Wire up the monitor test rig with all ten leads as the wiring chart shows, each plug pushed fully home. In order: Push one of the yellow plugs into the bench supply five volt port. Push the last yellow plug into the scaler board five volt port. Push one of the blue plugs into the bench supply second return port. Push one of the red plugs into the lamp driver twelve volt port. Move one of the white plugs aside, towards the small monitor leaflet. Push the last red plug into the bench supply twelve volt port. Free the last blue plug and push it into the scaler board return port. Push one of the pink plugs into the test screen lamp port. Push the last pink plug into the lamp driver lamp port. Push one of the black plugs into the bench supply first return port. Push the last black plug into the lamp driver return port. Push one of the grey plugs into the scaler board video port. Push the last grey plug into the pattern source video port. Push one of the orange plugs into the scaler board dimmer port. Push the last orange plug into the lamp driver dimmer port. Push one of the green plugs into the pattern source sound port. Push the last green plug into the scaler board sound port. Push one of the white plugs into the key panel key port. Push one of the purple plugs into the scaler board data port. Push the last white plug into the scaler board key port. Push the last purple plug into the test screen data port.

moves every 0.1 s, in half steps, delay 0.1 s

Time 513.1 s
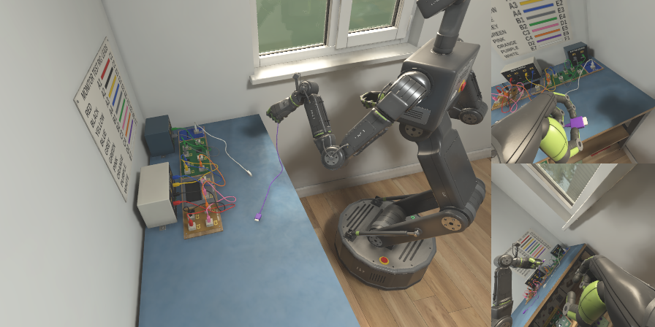C540 R632692576432509428427500569009t518530606i518564608m507544574r490540566l479539560e741695545 L521684544492591540598500519006t518469607i524439609m506455562r490457556l478458551e571688473

hold
hold
hold
L501500498
hold
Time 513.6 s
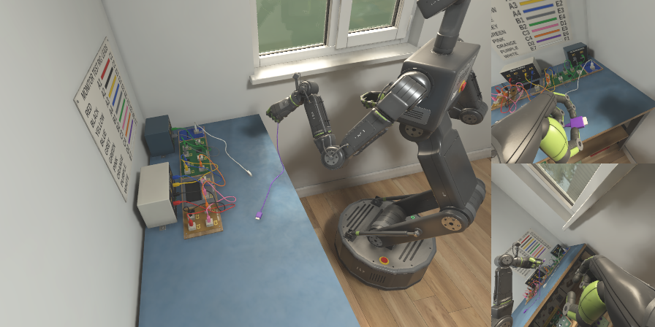C540 R632692576432509428427500569009t518530606i518564608m507544574r490540566l479539560e741695545 L521685544492591540598500519006t518468607i524439609m506455562r490457556l478458551e571688473

hold
hold
B502503500
B506510500
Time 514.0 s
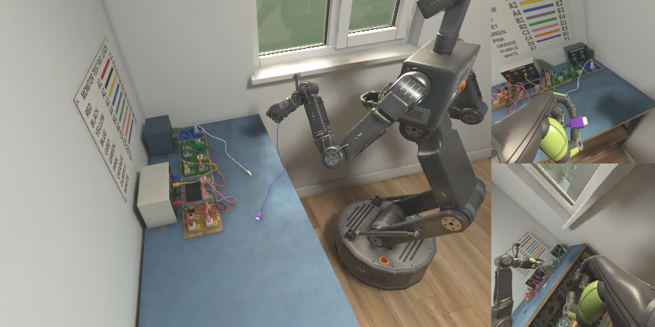C540 R632692576432509428427500569009t518530606i518564608m507544574r490540566l479539560e741695545 L521685543492591540598500519006t518468607i524439609m506455562r490457556l478458551e571688472

B513521501
B520531501
B526540501
B530547501
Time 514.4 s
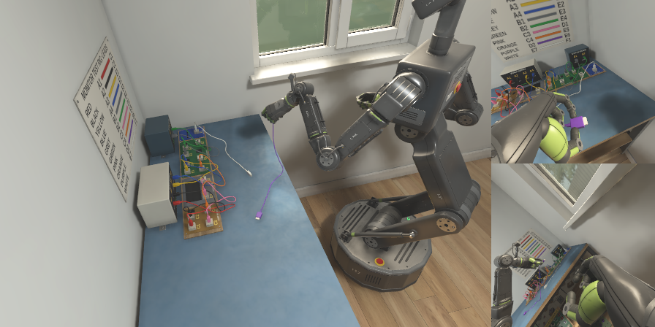C540 R624692573432508427427500569009t518530606i518564608m507544574r490540566l479539560e732695543 L513684541491591540598501519006t518468607i524439609m506455562r490457556l478458551e562688470

B533552501
B535554501
B534553501
B532550502
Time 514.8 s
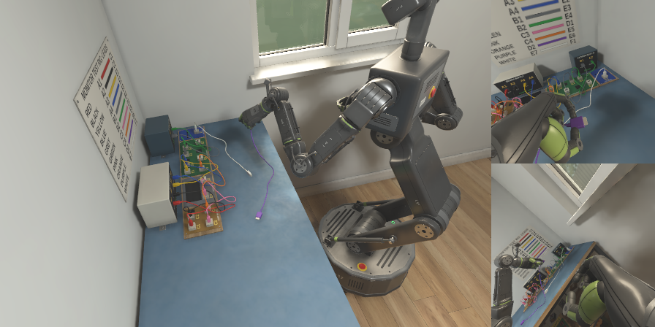C540 R598692567432509427427500568009t518530606i518564608m507544574r490540566l479539560e707695537 L487685534492591540598500519006t518468607i524439609m506455562r490457556l478458551e537688463

L504498501 B529545501
B524538501
B518528501
B512518501
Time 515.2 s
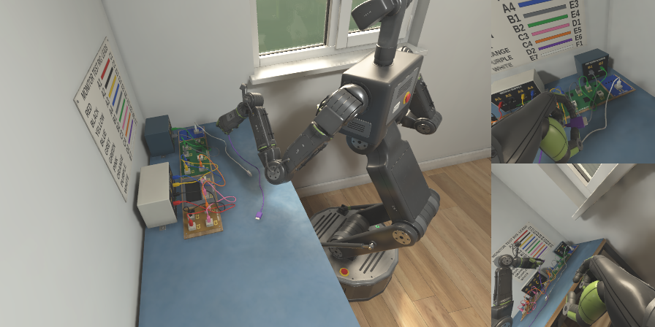C540 R574692561432509427427500568009t518530606i518564608m507544574r490540566l479539560e684695531 L464685528492591540598500520006t518468607i524439609m506455562r490457556l478458551e515688457

L509494501499500502500
hold
hold
hold
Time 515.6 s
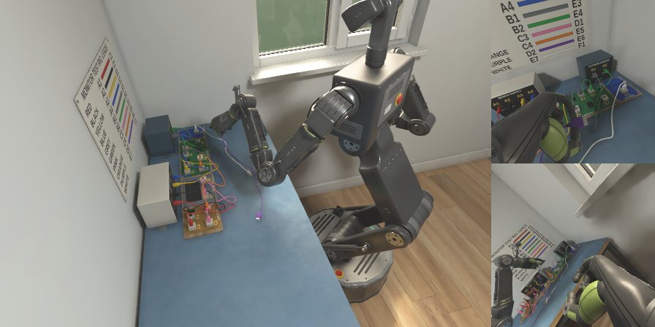C540 R569692560432509427427500568009t518530606i518564608m507544574r490540566l479539560e679695530 L459685526492591540598500520006t518468607i524439609m506455562r490457556l478458551e510688456

hold
hold
hold
hold
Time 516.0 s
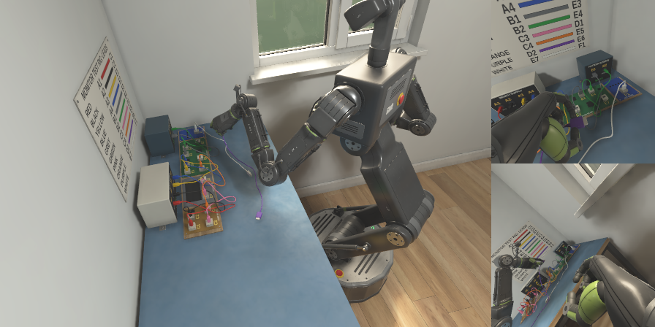C540 R570692560432509427427500568009t518530606i518564608m507544574r490540566l479539560e679695530 L459685526492591540598500520006t518468607i524439609m506455562r490457556l478458551e510688456

L503496502
hold
L500498500
hold
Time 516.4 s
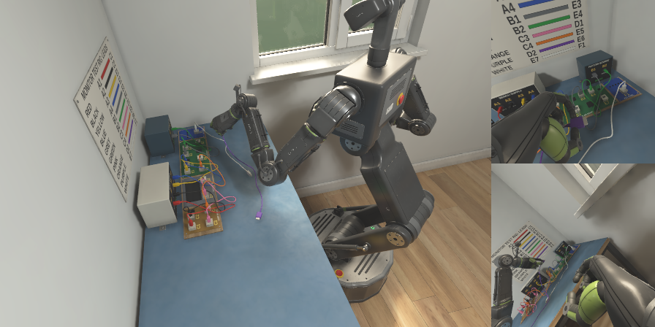C540 R570692560432509427427500568009t518530606i518564608m507544574r490540566l479539560e679695530 L459685526491591540598501520006t518468607i524439609m506455562r490457556l478458551e510688456

L490506500495506507500
L477512501490516517500
L467516501483526527500
L464516502477534535500t504485491
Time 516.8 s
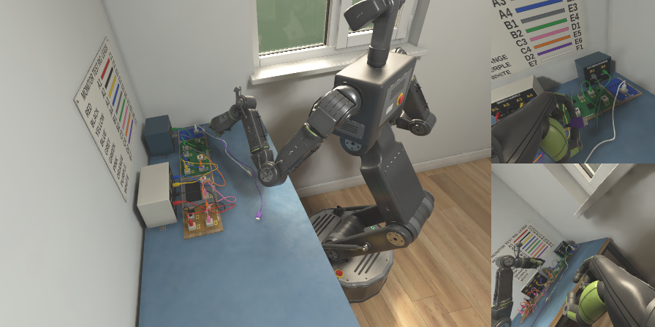C540 R570692560432509427427500568009t518530606i518564608m507544574r490540566l479539560e679695530 L456687526487592536599510512006t518468607i524439609m506455562r490457556l478458551e509687451

L467518501473538538500
L470516504471540538500
L472516502469540537500
L473514503467540536500
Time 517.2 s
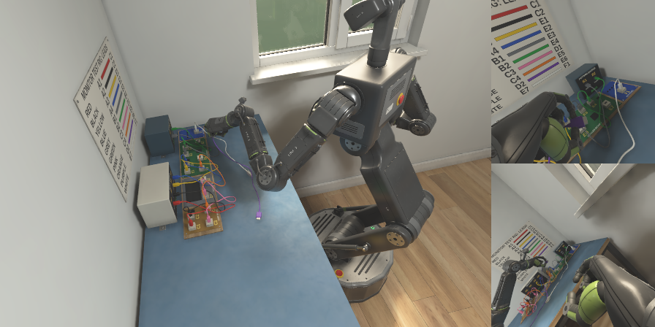C540 R570692560432509427427500568009t518530606i518564608m507544574r490540566l479539560e679695530 L448691526470593523591535479006t519468607i524439609m506455562r490457556l478458551e508683442

L476514503464538533500
L476516503462538532500
L476516503460538528500
L476516503459536527500
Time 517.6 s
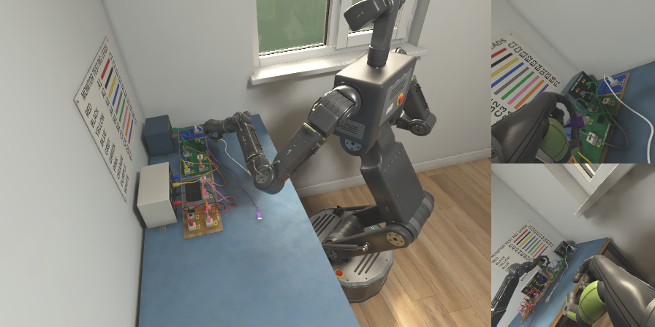C540 R570692560432509427427500568009t518530606i518564608m507544574r490540566l479539560e679695530 L442694526454588511573544449006t519468607i524439609m506455562r490457556l478458551e505678437

L476516503457536526500
L476520503455536525500
L474522501454534524500
L474526501451530521500
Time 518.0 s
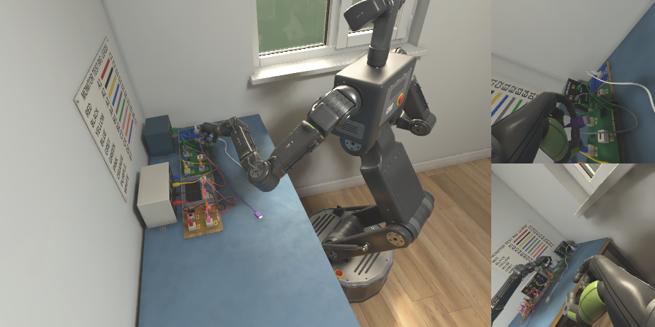C540 R570692560432509427427500568009t518530606i518564608m507544574r490540566l479539560e679695530 L435699526437578496544532416006t519468607i524439609m506455562r490457556l478458551e500670436

L473532500452528520500
L473538500454526516500
L473544496467518511500
L476544495484510506500
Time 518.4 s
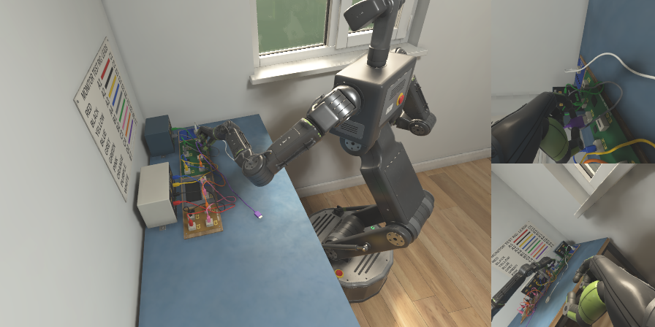C540 R570692560432509427427500568009t518530606i518564608m507544574r490540566l479539560e679695530 L429705526426566486525507403006t519468607i524439609m506455562r490457556l478458551e497667439

L483530496493504503500
hold
L502498501
hold
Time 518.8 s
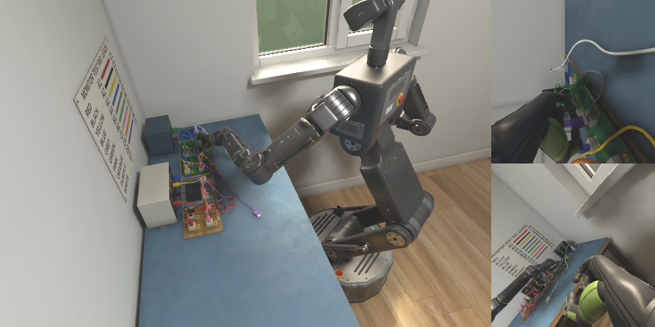C540 R570692560432509427427500568009t518530606i518564608m507544574r490540566l479539560e679695530 L425712525424563484520500402006t519468607i524439609m506455562r490457556l478458551e497668441

hold
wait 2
L500496503
hold
hold
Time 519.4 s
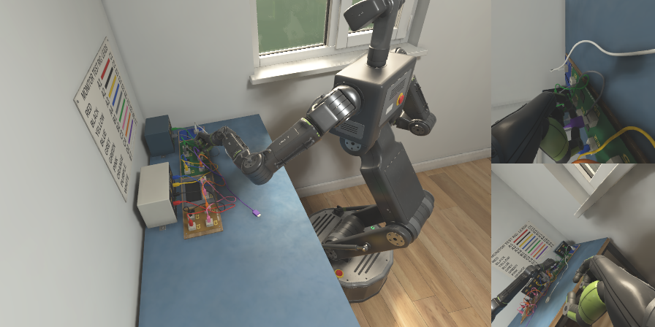C540 R570692560432509427427500568009t518530606i518564608m507544574r490540566l479539560e679695530 L425711525424563484520500402006t519468607i524439609m506455562r490457556l478458551e497668441

hold
L503498500501498508500
L503500500504498518500
L504502501507498522500e518526496
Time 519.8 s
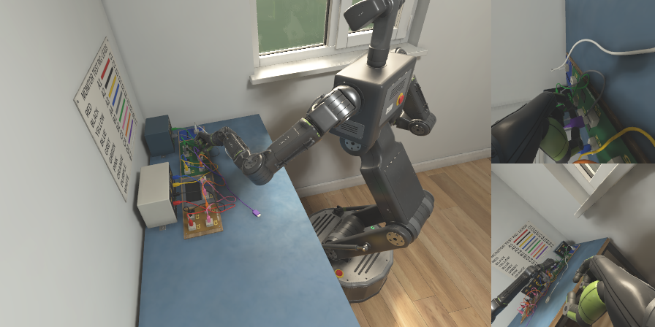C540 R570692560432509427427500568009t518530606i518564608m507544574r490540566l479539560e679695530 L425711525422560484521502402006t519468607i524439609m506455562r490457556l478458551e497669441

L502502501507498525500
L502502501505498523500
L503502500504498518500
L503498500502500511500
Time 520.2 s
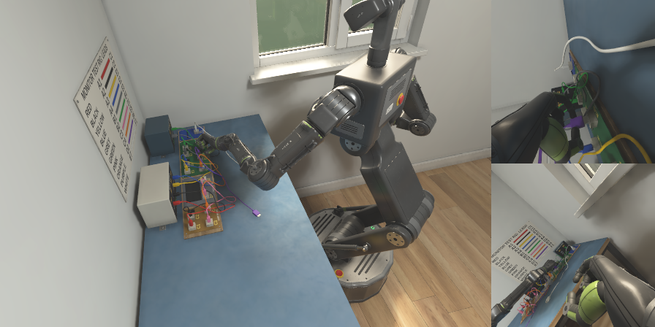C540 R570692560432509427427500568009t518530606i518564608m507544574r490540566l479539560e679695530 L425712525412546486521511403006t519468607i524439609m506455562r490457556l478458551e503676441

L502498501501500506500
hold
hold
hold
L500500500t502482490i498518488
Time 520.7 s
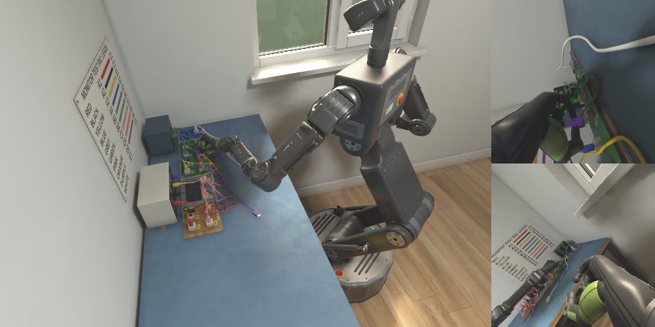C540 R570692560432509427427500568009t518530606i518564608m507544574r490540566l479539560e679695530 L425711525411544486521512403006t519468607i524439609m506455562r490457556l478458551e503677441

L498502499t503478486i499522484
L498502499t503477486i501523484
L500502500t501476485i505524483
L503504500
